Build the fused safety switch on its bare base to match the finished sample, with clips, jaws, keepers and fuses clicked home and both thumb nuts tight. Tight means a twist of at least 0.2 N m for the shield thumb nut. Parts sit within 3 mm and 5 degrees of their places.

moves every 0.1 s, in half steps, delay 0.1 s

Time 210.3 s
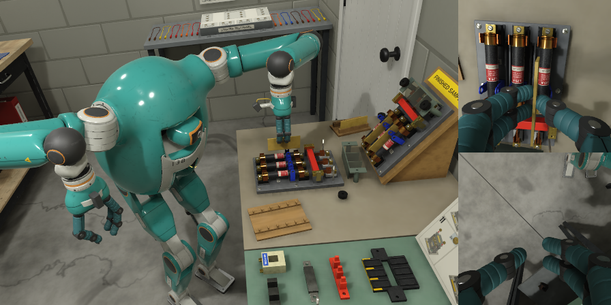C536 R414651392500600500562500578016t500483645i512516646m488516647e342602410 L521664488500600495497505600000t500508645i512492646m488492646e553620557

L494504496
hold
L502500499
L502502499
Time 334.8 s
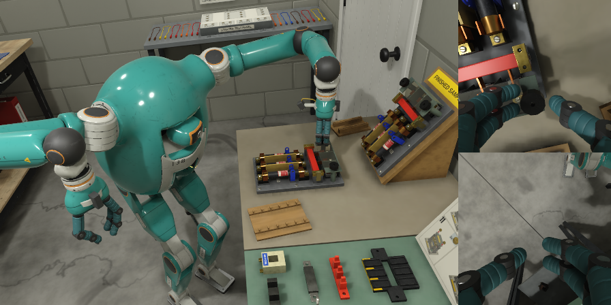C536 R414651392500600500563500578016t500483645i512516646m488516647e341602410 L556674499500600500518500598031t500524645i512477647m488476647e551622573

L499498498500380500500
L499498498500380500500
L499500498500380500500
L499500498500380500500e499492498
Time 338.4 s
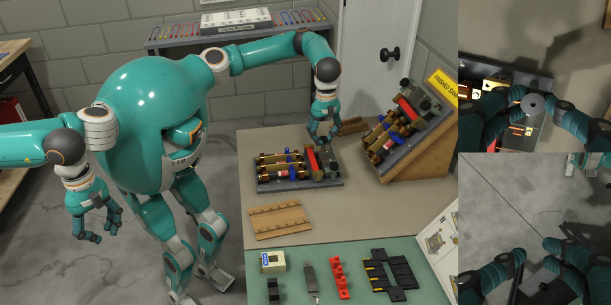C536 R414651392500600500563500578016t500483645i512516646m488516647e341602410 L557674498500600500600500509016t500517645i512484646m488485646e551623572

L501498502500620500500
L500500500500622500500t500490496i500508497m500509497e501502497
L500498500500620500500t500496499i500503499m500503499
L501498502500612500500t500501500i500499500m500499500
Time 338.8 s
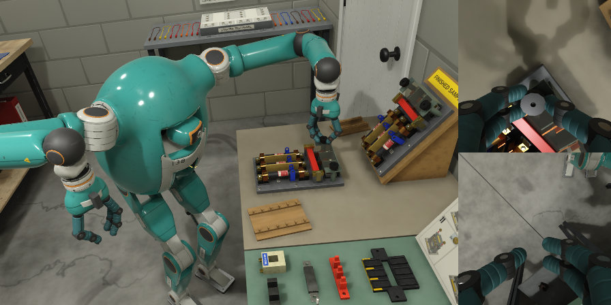C536 R414651392500600500563500578016t500483645i512516646m488516647e341602410 L556675498500600500569500428016t500517645i512484646m488485646e551624572

L501500502500570500500t500502500i500498500m500498500
L501500502500526500500t500503500i500496500m500497500
Lt500503500i500495500m500496500
L502500499t500505500i500495500m500493500
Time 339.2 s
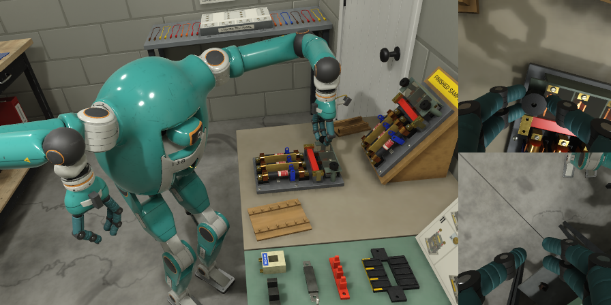C536 R414651392501600500563500578016t500483645i512516646m488516647e341602410 L556674498500600500523500403022t500521646i512482646m488482647e551625572

Lt500503500m500495500
hold
L500500500500494500500i500499500
L500498500500478500500
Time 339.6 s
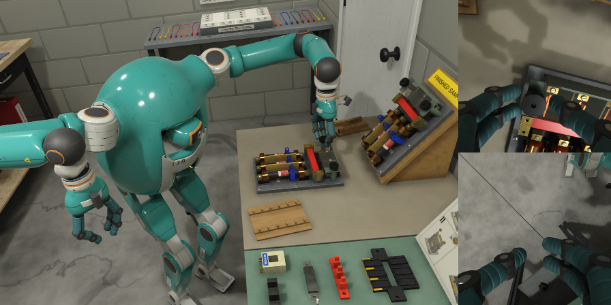C536 R414651392500600500563500578016t500483645i512516646m488516647e341602410 L557674498500600500523500403030t500525646i512477646m488477647e551625572

L500498500500452500500e499492498
L500498500500418500500
L500498500500392500500
L501502502502382499500
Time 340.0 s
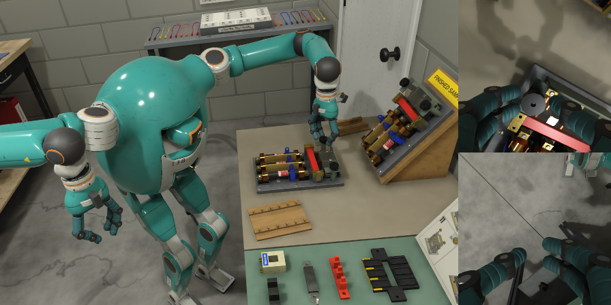C536 R414650392501600500563500578016t500483645i512516646m488516647e341602410 L557674498500600500555500416031t500525646i512477646m488476647e551623572

L501500502501380497500e499490503
L501500502499380498500
L501498502500378500500
L499500503500378500500
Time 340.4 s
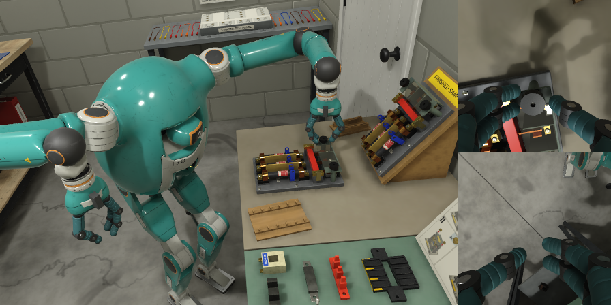C536 R414651392500600500563500578016t500483645i512516646m488516647e341602410 L557674498501600500599499489031t500525646i512477646m488476647e551622573

L498500501500380500500
L498500501500380500500
L500500500500380500500e499492498
L498500501501380497500
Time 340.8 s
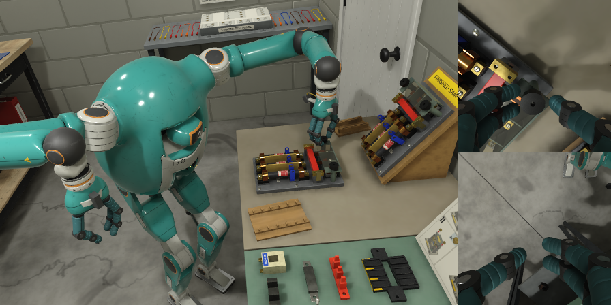C536 R414651392500600500563500578016t500483645i512516646m488516647e341602410 L556674499500600500571500571031t500525646i512477646m488476647e551622573

L498500501499378498500
L497502499500378500500
L500500500500380500500
L499500498500380500500e499492503
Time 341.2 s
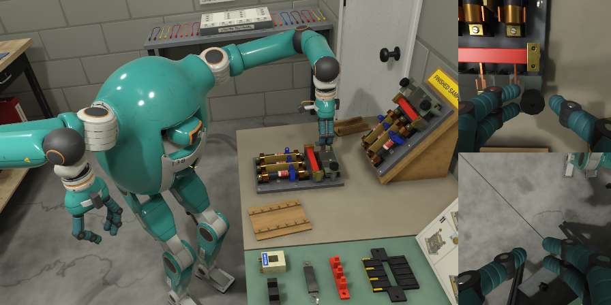C536 R414651392501600500563500578016t500483645i512516646m488516647e341602410 L556674499500600500489500599031t500525646i512477646m488476647e551622573

L499500498499380498500
L499498498499380498500
L498500501500378500500
L500500500500378500500
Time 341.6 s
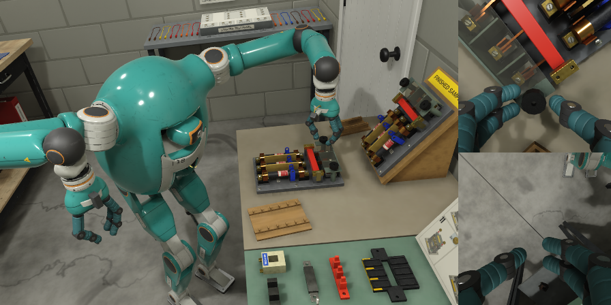C536 R414651392501600500563500578016t500483645i512516646m488516647e341602410 L556674498501600500416501555031t500525646i512477646m488476647e551620573

L499500498500380500500e499490498
L499500498500380500500
L502500499499380498500
L502502499502378499500
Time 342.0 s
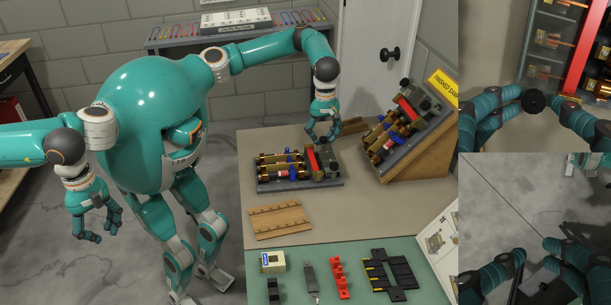C536 R414650392501600500563500578016t500483645i512516646m488516647e341602410 L556674498500600500405500469031t500525646i512477646m488476647e551619573

L502500499500386500500t500494500i500505500m500505500
L499502498500402500500
L500502500499428498500t500494500m500505500
L500502500500462500500t500494500i500505500m500505500
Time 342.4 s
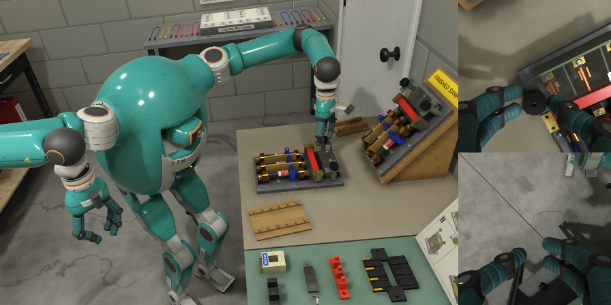C536 R414651392500600500563500578016t500483645i512516646m488516647e341602410 L556674498500600500458500409024t500521646i512480646m488479647e551619572

L500502500500504500500t500499499i500505500m500505500
L500502500500558500500i500499500m500505500e500496500
L501502502500598500500t500495498i500502499m500502499
L501500502500614500500t500489497i500506498m500505498
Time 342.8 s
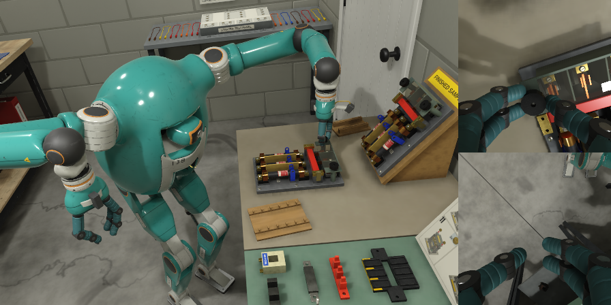C536 R414651392500600500563500578016t500483645i512516646m488516647e341602410 L556674498500600500456500410019t500519646i512482647m488484647e551619572

L500500500500620500500t500484495i500510497m500508497
L501500502500620500500t500483493i500511496m500510496
L501500502501622502500i500511496m500511496e500500504
L501500502501622502500
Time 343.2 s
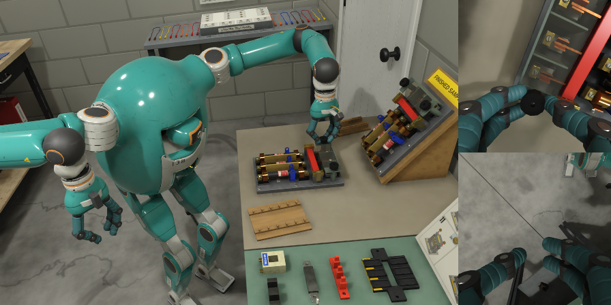C536 R414651392501600500563500578016t500483645i512516646m488516647e341602410 L556675498501600500403500475016t500517646i512483646m488484647e551620573

L503500501500620500500
L503500501500620500500
L503500501500622500500
L503500501501622502500e499496503
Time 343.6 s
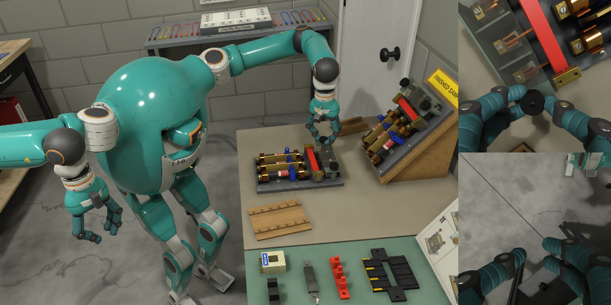C536 R414651392501600500563500578016t500483645i512516646m488516647e341602410 L556675499501600500420500560016t500517645i512483646m488484646e551621573

L503500501501620502500
L502500499501620502500
L502500499500622500500
L502500499500622500500
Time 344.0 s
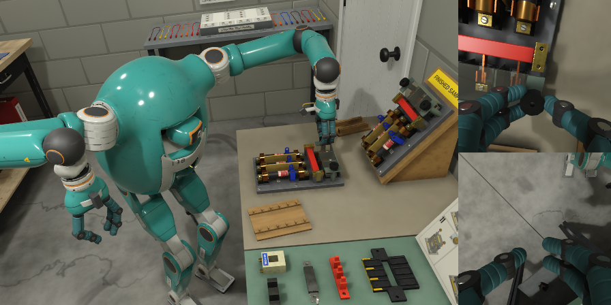C536 R414651392501600500563500578016t500483645i512516646m488516647e341602410 L556675499500600500496500600016t500517645i512483646m488485646e551621573

L500500500501620502500
L500500500501620502500e500498500
L500500500501622502500
L500500500500622500500
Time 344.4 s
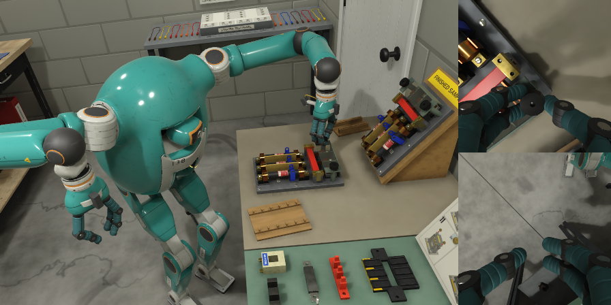C536 R414651392500600500563500578016t500483645i512516646m488516647e341602410 L557675499500600500575500566016t500517645i512483646m488484646e551622573

L500500500500620500500
L500500500500616500500
L500500500501598502500
L499500503500554500500
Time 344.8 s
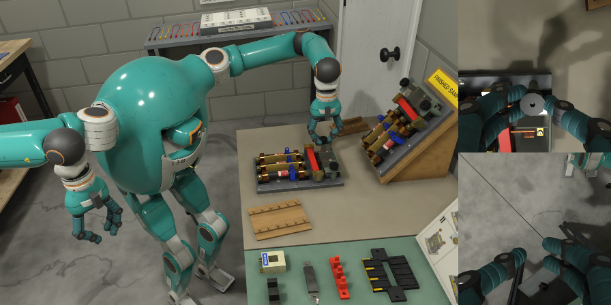C536 R414651392500600500563500578016t500483645i512516646m488516647e341602410 L557675498501600500599499484016t500516645i512483646m488484646e551623572

L499500503
L501500502502502499500
hold
hold
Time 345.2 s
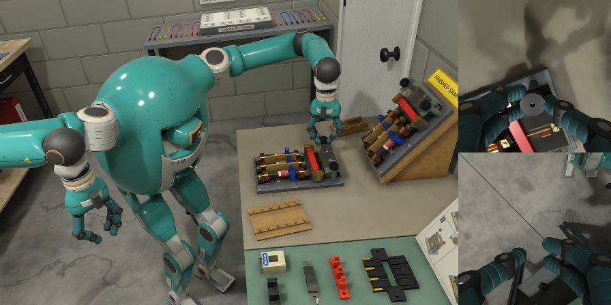C536 R414651392501600500563500578016t500483645i512516646m488516647e341602410 L557675498501600500592499461016t500516645i512483646m488484646e551624572

L501500502500548500500t500480492i500515494m500515494e499494503
L500500500500588500500t500467481i500526487m500526487
L501500502500568500500t500457468i500536479m500536478
Lt500457468
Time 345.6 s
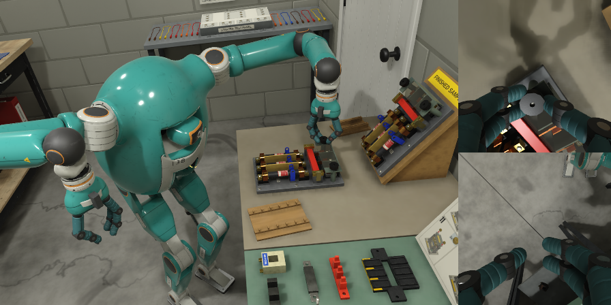C536 R414651392501600500563500578016t500483645i512516646m488516647e341602410 L557675498501600500574499433015t500516645i512484646m488484646e551623572

hold
hold
L501498502501548502500
L501498502501590502500
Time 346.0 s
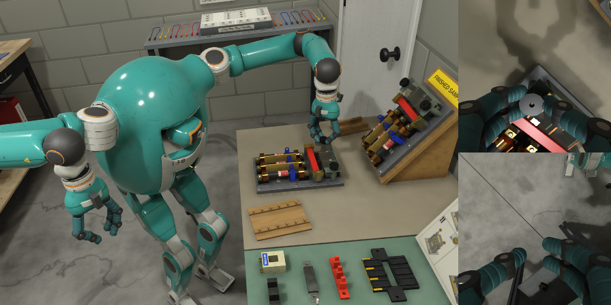C536 R414651392500600500563500578016t500483645i512516646m488516647e341602410 L557675498501600500566499425013t500515645i512484646m488485646e551624572

L501498502500568500500
L501498502499526498500
hold
hold
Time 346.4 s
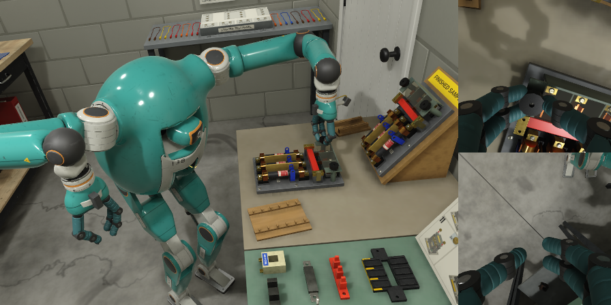C536 R414651392501600500563500578016t500483645i512516646m488516647e341602410 L556675498500600500528500404013t500515645i512484646m488485646e551625572

Lt500466479i500528486m500528485
L503496503t500487495i500510497m500510497
Lt500501500i500499500m500499500
L503496501500496500500t500502500i500498500m500498500
L501496502500482500500t500502500i500497500m500497500
L501496502500462500500t500503499i500496499m500497499
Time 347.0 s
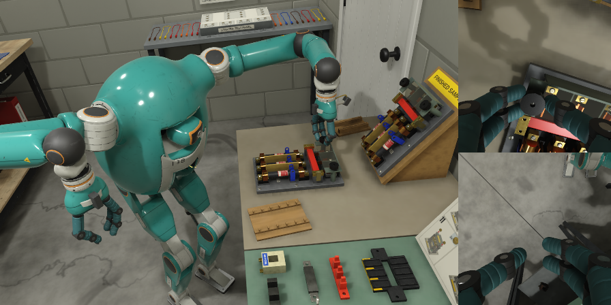C536 R414651392501600500563500578016t500483645i512516646m488516647e341602410 L556674498500600500530500405019t500518645i512482646m488482647e551624572

L501496502500428500500t500505500i500494500m500495500e499490503
L501498502500396500500t500506500i500496500
L500500500500382500500t500504500
L501500502502380499500t500502500
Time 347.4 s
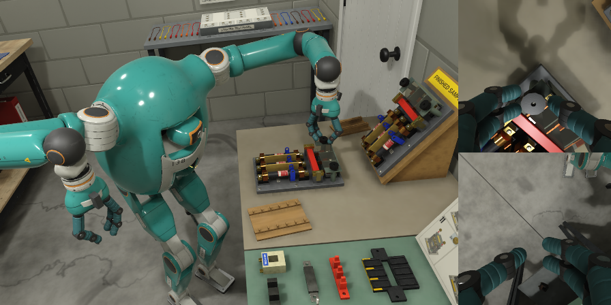C536 R414651392500600500563500578016t500483645i512516646m488516647e341602410 L557674498500600500578500438030t500524645i512477646m488478646e551623572

L501500502502380499500
L500500500499380498500e499492503
L500500500499380498500
L499500503500378500500
